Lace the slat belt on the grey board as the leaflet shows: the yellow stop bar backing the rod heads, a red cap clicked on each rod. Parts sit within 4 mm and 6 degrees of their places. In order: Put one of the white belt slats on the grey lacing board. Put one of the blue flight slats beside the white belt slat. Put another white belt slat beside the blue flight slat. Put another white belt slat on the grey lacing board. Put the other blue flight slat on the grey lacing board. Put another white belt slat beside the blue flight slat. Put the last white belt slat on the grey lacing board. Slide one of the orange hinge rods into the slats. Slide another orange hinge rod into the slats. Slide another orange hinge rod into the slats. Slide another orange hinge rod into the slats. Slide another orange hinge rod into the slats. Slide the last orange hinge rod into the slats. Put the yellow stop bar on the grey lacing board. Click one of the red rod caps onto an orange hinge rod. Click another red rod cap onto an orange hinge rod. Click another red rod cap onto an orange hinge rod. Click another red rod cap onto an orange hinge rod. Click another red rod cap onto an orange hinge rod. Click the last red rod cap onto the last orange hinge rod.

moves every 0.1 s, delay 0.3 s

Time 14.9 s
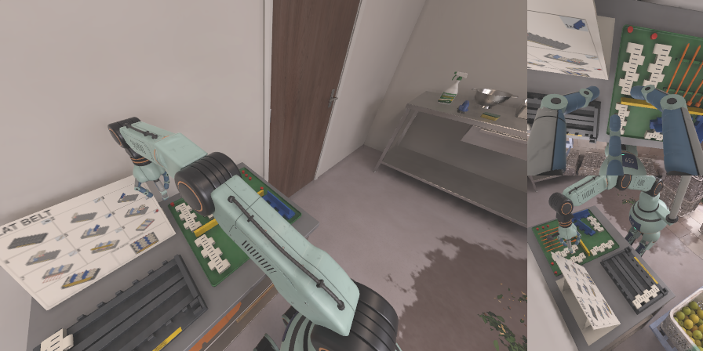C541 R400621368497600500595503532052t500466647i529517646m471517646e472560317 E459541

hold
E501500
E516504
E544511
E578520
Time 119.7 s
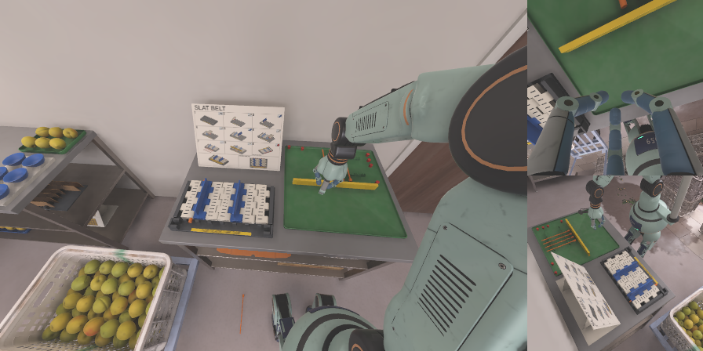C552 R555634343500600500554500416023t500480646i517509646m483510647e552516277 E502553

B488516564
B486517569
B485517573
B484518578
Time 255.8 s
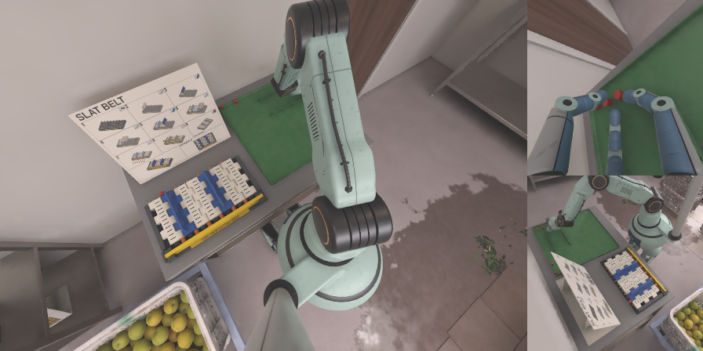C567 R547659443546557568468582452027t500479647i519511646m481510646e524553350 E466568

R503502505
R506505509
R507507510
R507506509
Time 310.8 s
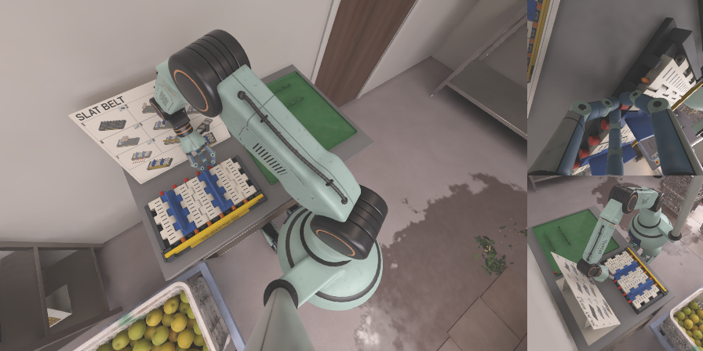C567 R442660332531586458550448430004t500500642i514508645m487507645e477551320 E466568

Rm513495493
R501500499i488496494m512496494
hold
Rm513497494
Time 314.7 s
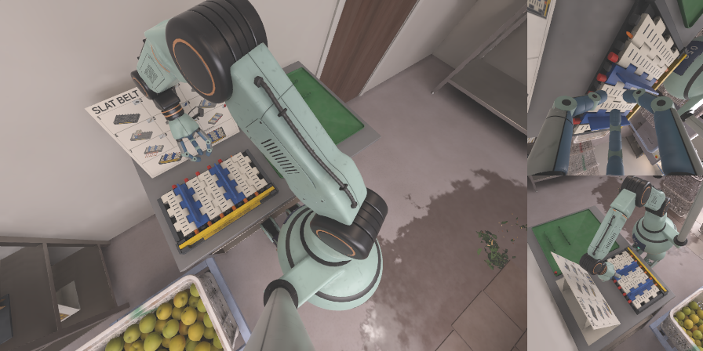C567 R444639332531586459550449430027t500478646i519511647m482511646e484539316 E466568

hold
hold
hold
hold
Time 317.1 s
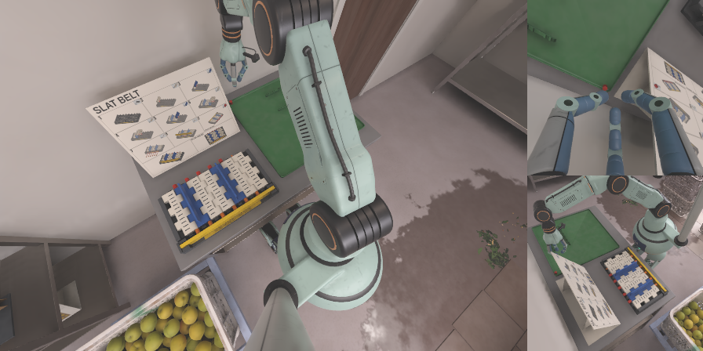C567 R466629414491599494417489445022t500480646i517509647m484509646e507548341 E466568

R493548504
R497533501
R498519499
R499509499
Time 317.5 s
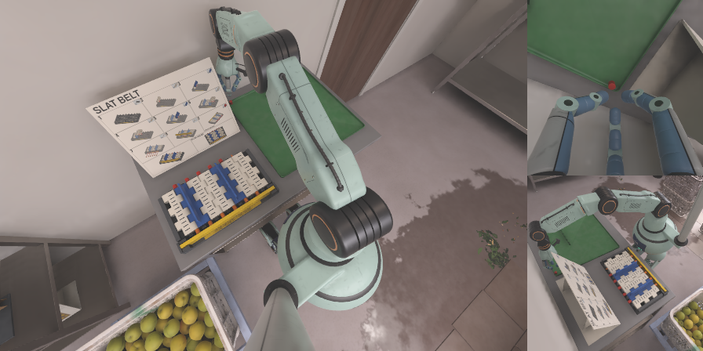C567 R460653420491599494417489445022t500480646i517509647m484509646e502568348 E466568

hold
hold
hold
R499507500
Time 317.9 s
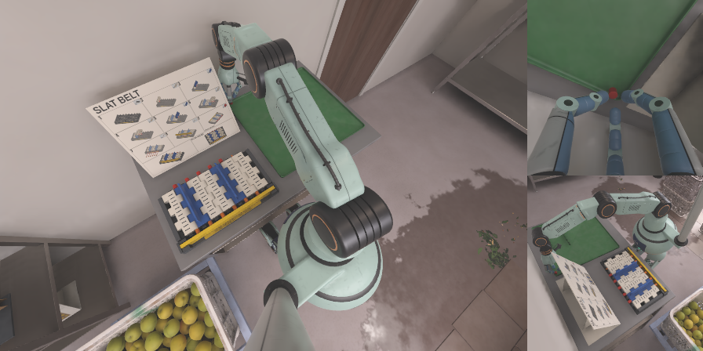C567 R460656420491599494418489444022t500480646i517509647m484509646e502570348 E466568

R498513501
R497514502
R498512501
R499508500
R499504501
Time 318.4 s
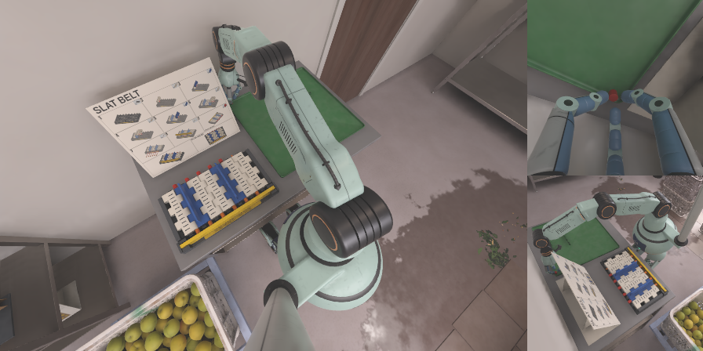C567 R459660420491599494418489444022t500480646i517509647m484509646e501574349 E466568

R500502501
hold
hold
hold
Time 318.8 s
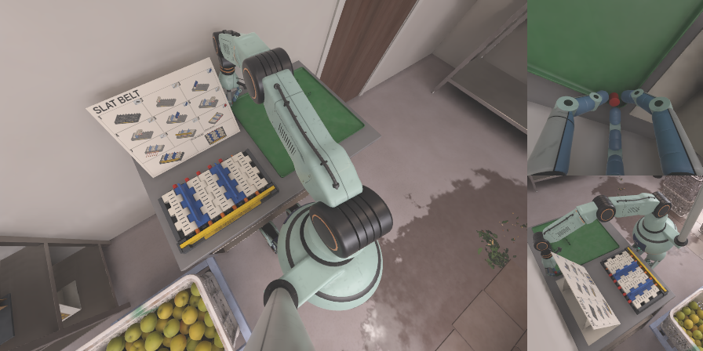C567 R459663420491599494418489444022t500480646i517509647m484509646e501576349 E466568

Rt500505500i495498500m504498500
hold
Rt500505500i495497500m499500500
Rt500505500i495497500m499501500
Rt500501500i498499499m502499499
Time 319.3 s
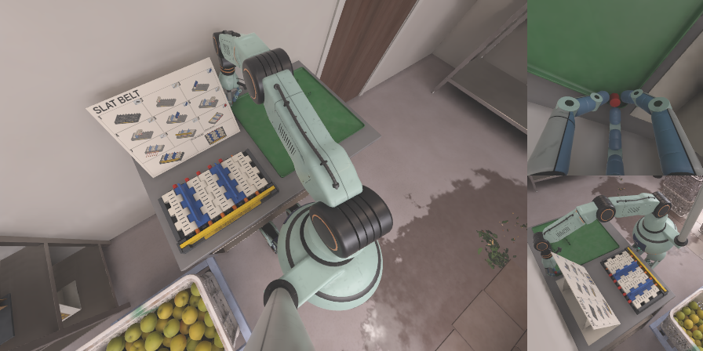C567 R459663420491599494418489444017t500484647i514508647m485509647e501576349 E466568

Rt500504498i493496496m509495497
Rt500506496i490494493m512493494
Rt500507496m511494495
Rt500507496i490493494m512494494
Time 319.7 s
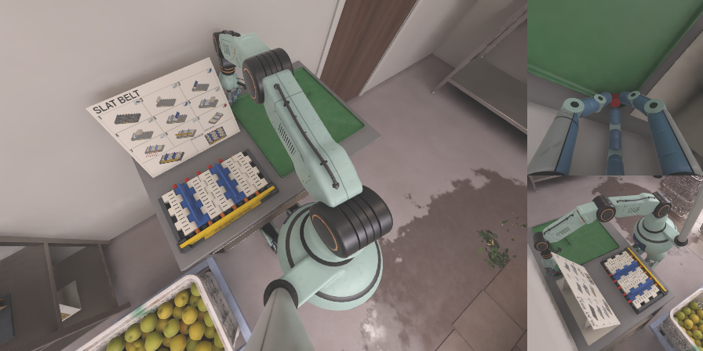C567 R459663420491599494418489444014t500486647i512508647m485508647e501576349 E466568

Rt500507496i490491494m514494493
Rt500508496i489490493m515494492
Rm516494492
hold
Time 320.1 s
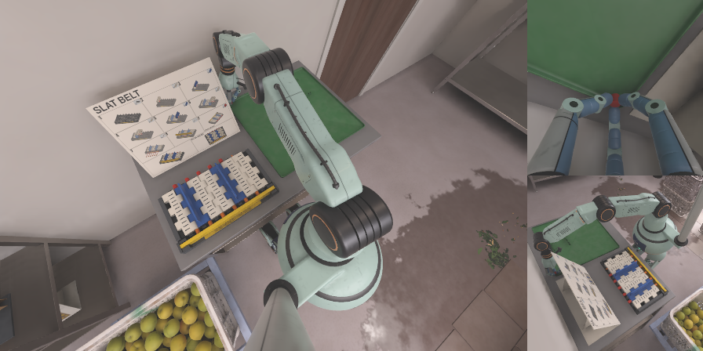C567 R459663420491599494418489444012t500487645i510508646m485507646e501575349 E466568

R503500498
R509498496
R514498494
R514500493
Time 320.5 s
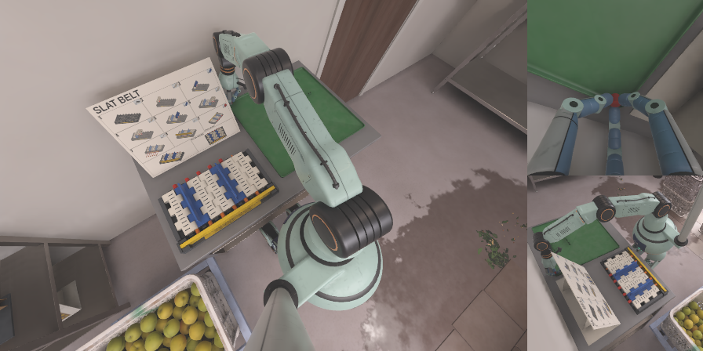C567 R459663420491599494418489444012t500488645i510508646m485507646e501574349 E466568

R510501494i490489493m516496492
R506502497
hold
R501501500
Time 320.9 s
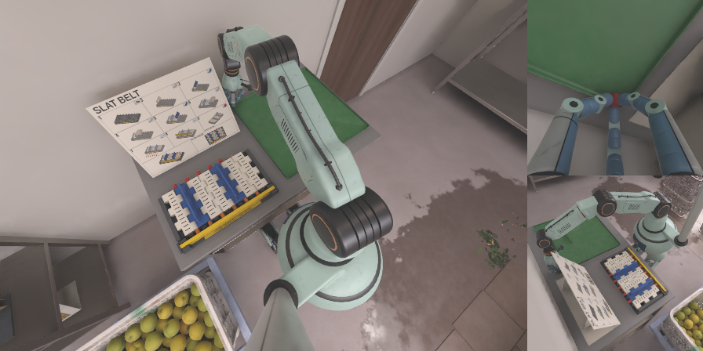C567 R464662418490599494418489444011t500488645i510508646m486507646e503567348 E466568

hold
Rt500504498i494495497m508498496
Rt500501500i499500500m501500500
R501500500t500498500i502501500m498501500
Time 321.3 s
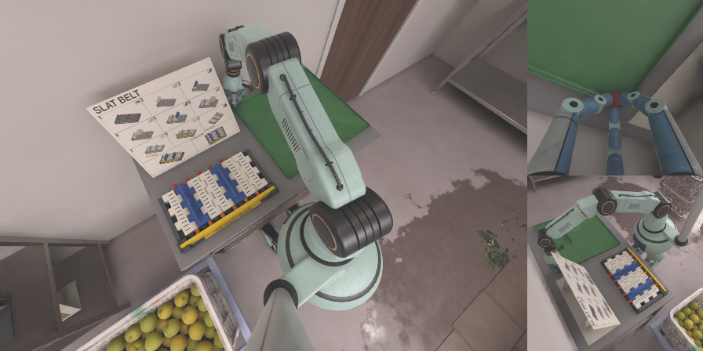C567 R464662417490599494418489444011t500488645i511507646m486507646e504567348 E466568

Rt500496500i504501500m496502500
Rt500494500i506502500m495503500
Rt500494501i506502500m497503500
R499497500
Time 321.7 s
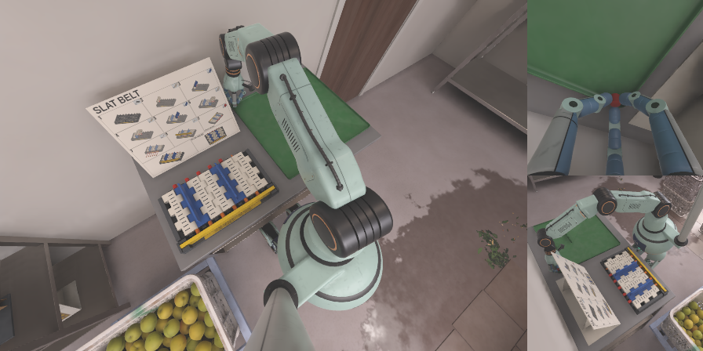C567 R465662417491599494418489444016t500485645i513509646m484508646e504567348 E466568

R499491500
R500489500t500499500
hold
Rt500499500
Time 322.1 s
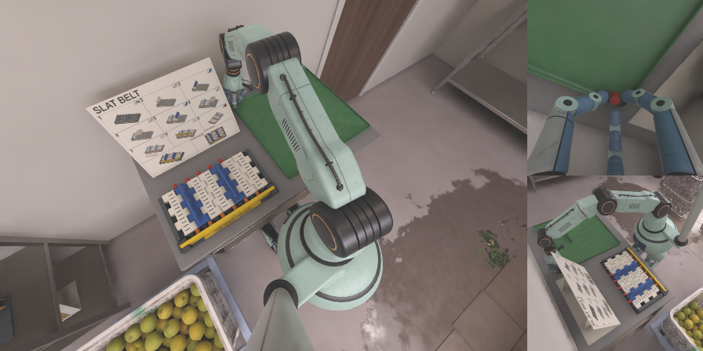C567 R464660417491599494418489444026t500480646i518511646m481511647e504566348 E466568

hold
hold
R502494499500506503500
R505490498501513507500
R509491496501522512500
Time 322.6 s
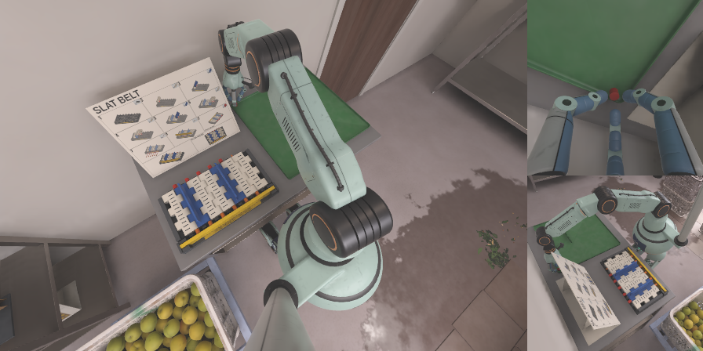C567 R465659417491599494418489444027t500479646i519511646m481511647e504565348 E466568

R511495493500529516500
R514496493499533519500
R514496493496533521500
R514497493493533523500
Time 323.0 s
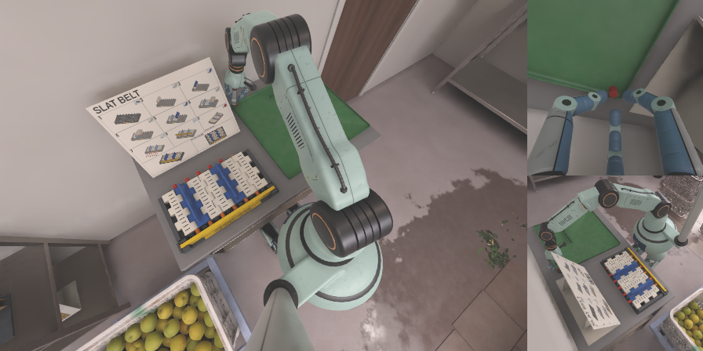C567 R467656416473596501408475472027t500479646i519511646m481511647e510552345 E466568

R513498494491533523500
R510499495486534521500
R507499497480536520500
R503501500475537518500
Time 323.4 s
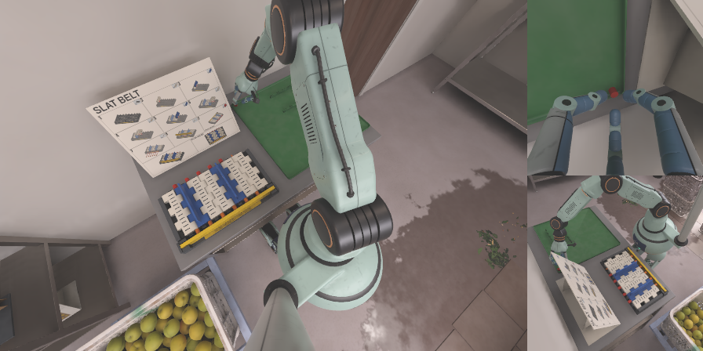C567 R472655413450586512416449515027t500478646i519511646m481511647e519543343 E466568

R501502501472536515500
R500502501470536514500
R499502501469536514500
R499502501468536514500
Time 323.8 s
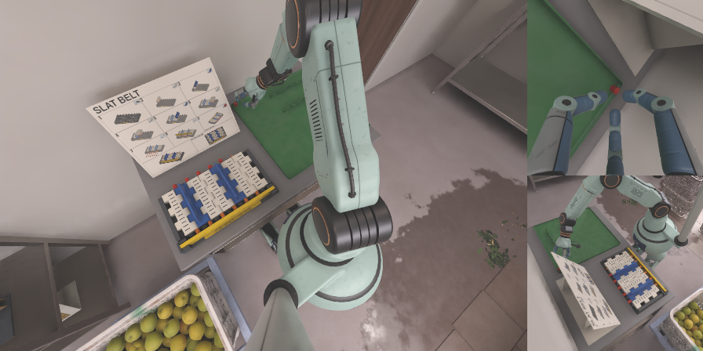C567 R474654412436575519455444570027t500478646i519511646m481511647e523543344 E466568

R499503502468535514500
R499503502467534515500
R500502501467534515500
R500502501467533515500
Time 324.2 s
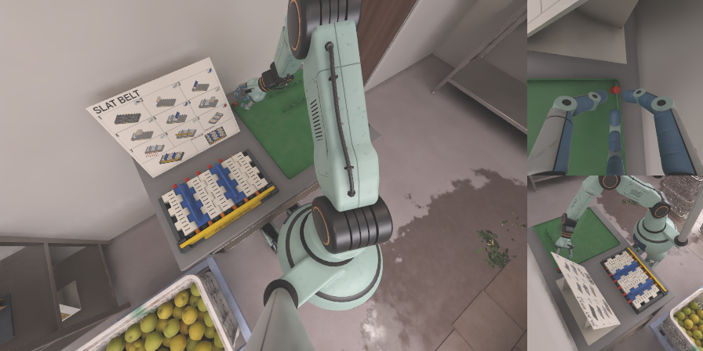C567 R473655413431570521518488598027t500478646i519511646m481511647e524545345 E466568

R500503501466533516500
R499503502465532516500
R499502502464532516500
R499502502465531516500
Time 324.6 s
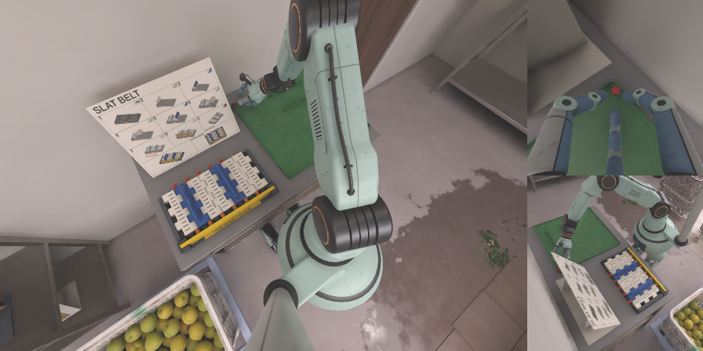C567 R473656414427564523559542569027t500478646i519511646m481511647e525547347 E466568

R499503501465529515500
R496505502472522512500
R493506503482515509500
R494505502491508505500
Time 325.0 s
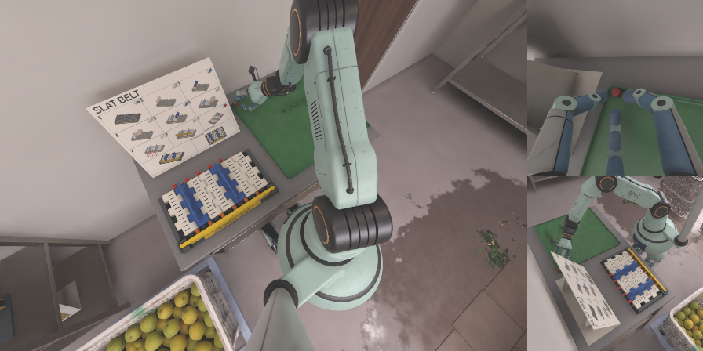C567 R473657414424560525564576514027t500478646i519511646m481511647e525550349 E466568

R497502501496503502500
hold
R500500500
hold
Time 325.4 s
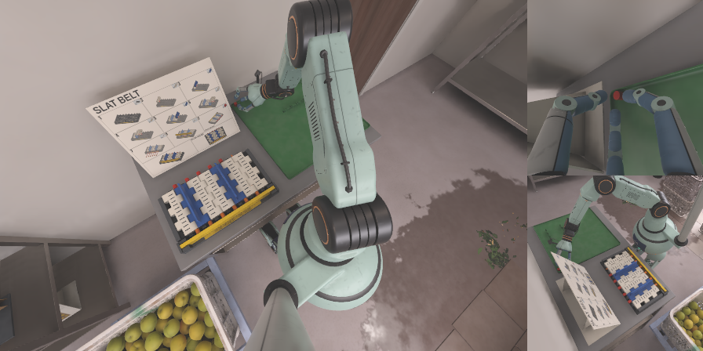C567 R470659415422557525555582483027t500478646i519511646m481511647e524553350 E466568

hold
R495503501
R490505502
R488506503
R489506502
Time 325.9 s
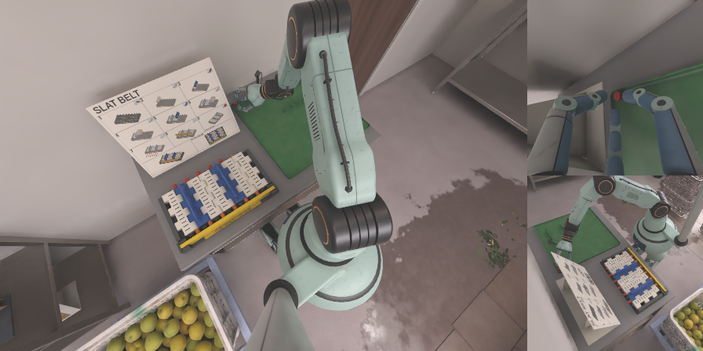C567 R469659415422557525554582482027t500478646i519511646m481511647e524553350 E466568

R493504501
R497502501
Ri503502502
hold
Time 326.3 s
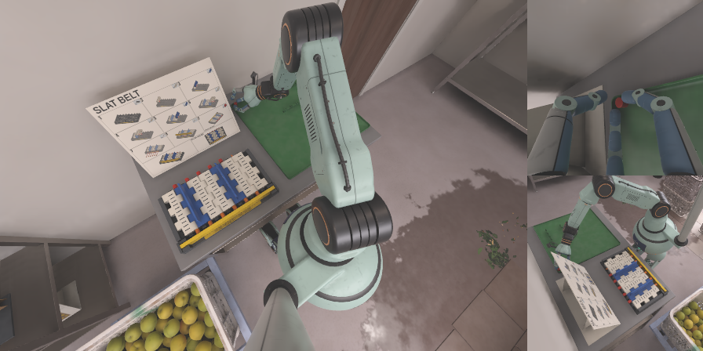C567 R465661416422557525554582482025t500478646i516509645m481511647e521556351 E466568

Ri504503503
Ri505504503
Ri506504503
R498502501
R497503501i507505503
Ri507505504
Ri508506504
Ri508507504
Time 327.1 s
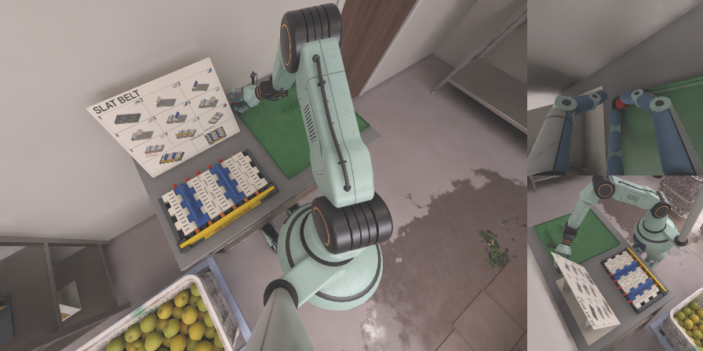C567 R465662417422557526554582482025t500478646i516508645m481511647e521556351 E466568

hold
Rt500504500i500502503m504498500
Ri498500501
Rt500504500i497499501m504498500
Rt500504500i496499501m504497500
Rt500504500i501502501m501500500
Rt500504501m500501500
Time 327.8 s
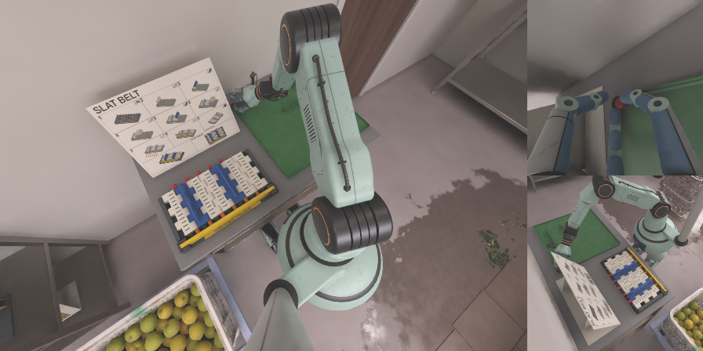C567 R465662417422557526554582482018t500482646i513507646m484509647e521556351 E466568

Rt500504500m500501499
Rt500505500
Rt500506500
Rt500505500
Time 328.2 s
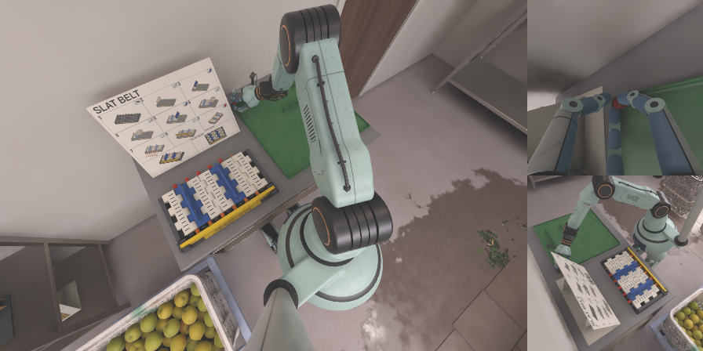C567 R465662417422557525554582482014t500487647i512506646m484509647e521556351 E466568

Rt500505500
Rt500502498i498500499m504498498
Rt500504497i493497497m509496496
Rt500507495i488495494m514493493
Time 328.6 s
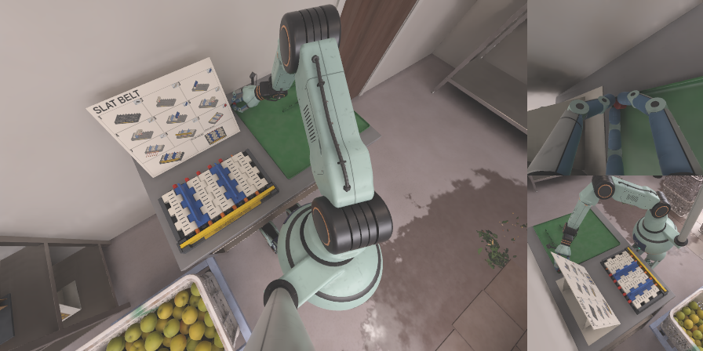C567 R465662417422557525554582482010t500493647i512506645m484509647e521556351 E466568

Rt500507496i488495494
hold
hold
hold
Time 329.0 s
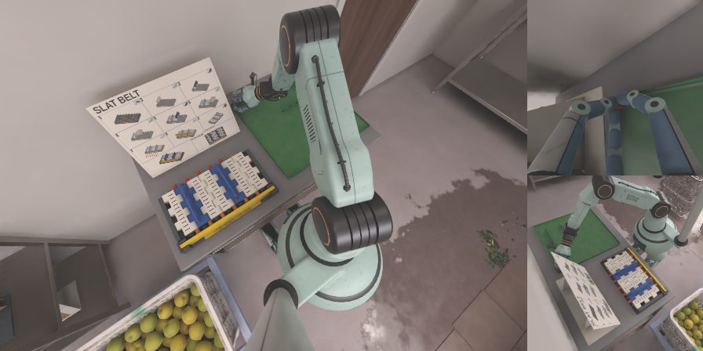C567 R465662417422557525554582482004t500497644i511504645m486506645e521556351 E466568

R500487500
R501473499502498498500
R506465494509491492500t500503498i490496495m510498496
R511465488517483487500t500502499i492498497m507498497
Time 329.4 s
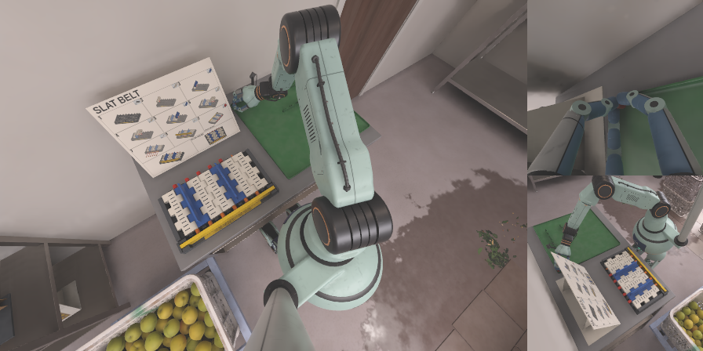C567 R465662417422557525554582482003t500498644i511504645m486505645e521555350 E466568

R514476483524475482500i491497496m508498497
R516490481527469479500t500503498i490496495m509498496
R517497481526466479500t500504497i488495494m511497495
R517499481525464480500t500505497i488495493
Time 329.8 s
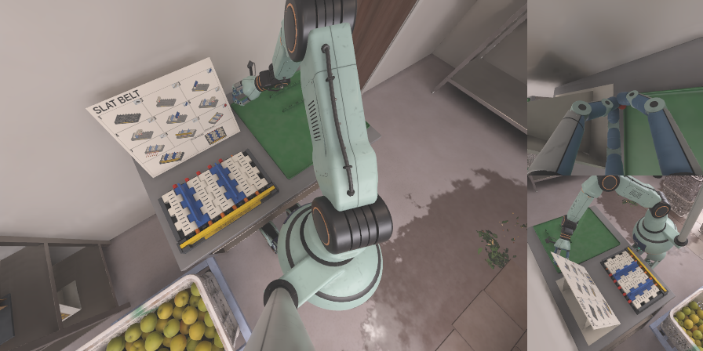C567 R468647413426563523566575507002t500498644i511505645m487504645e523541342 E466568

R517500480524462481500
R517500479523461481500
R516500480521460482500
R515500479519458483500
